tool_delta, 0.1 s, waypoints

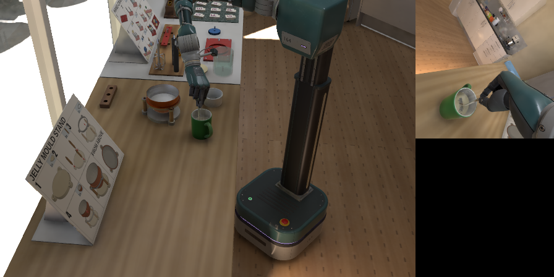R -17 1017 1465, -11 97 -24, 46 -16 -87, 0, tips 15 41 124, 16 53 126, 6 45 62, -10 43 56, -22 42 51. Base. Camera 1168, 1 63 78, 100 -2 0

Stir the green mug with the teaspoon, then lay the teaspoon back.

R510510499500500499501t504521491i505477489m500500501r500500500l500500500 B501501500
